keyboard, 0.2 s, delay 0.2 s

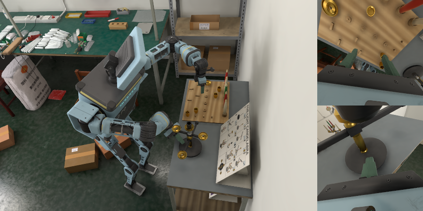R -18 1413 955, 59 53 -61, -72 1 -69, 0. L 142 1283 1310, 0 100 0, 13 0 -99, 72. Base. Camera 1445, -9 73 67, 99 12 0

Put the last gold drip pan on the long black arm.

L> d16 f16 w42 q1
